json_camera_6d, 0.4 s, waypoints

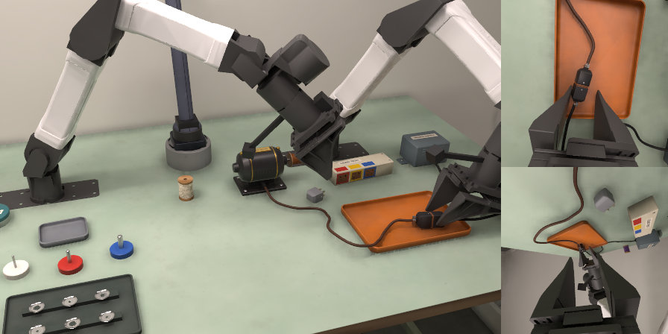R 136 2 1003, 71 64 30, 9 -50 86, 42. L 341 85 1012, -37 82 43, -16 -51 85, 42. Camera 1403, 0 -87 -50
{"right": {"position": [0.136, 0.002, 1.003], "rotation": [-0.698, 0.584, 0.414, 0.089, -0.503, 0.859], "gripper": 0.042}, "left": {"position": [0.341, 0.085, 1.012], "rotation": [-0.913, -0.247, -0.324, -0.162, -0.509, 0.845], "gripper": 0.042}}

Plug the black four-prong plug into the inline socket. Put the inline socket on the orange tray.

{"right": {"position": [0.136, 0.002, 1.003], "rotation": [-0.698, 0.584, 0.415, 0.090, -0.503, 0.859], "gripper": 0.042}, "left": {"position": [0.344, 0.064, 1.001], "rotation": [-0.912, -0.243, -0.331, -0.169, -0.513, 0.841], "gripper": 0.042}}
